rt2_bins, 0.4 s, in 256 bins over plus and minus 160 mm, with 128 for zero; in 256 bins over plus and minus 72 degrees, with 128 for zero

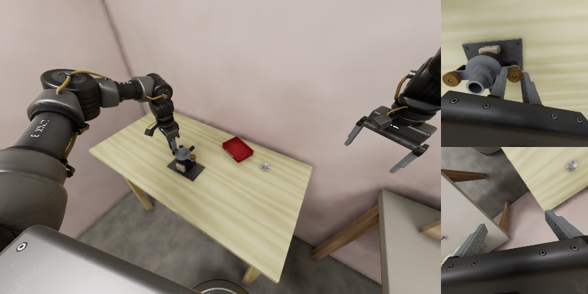R 557 -282 331, 0 0 -100, 64 77 0, 110. L 596 410 126, 0 0 -100, 54 84 0, 27. Base. Camera 127 24 675, 68 21 -71, 30 -95 0

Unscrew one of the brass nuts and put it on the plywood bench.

0 128 128 128 128 128 128 0 128 128 128 128 127 219 222 128 128 128
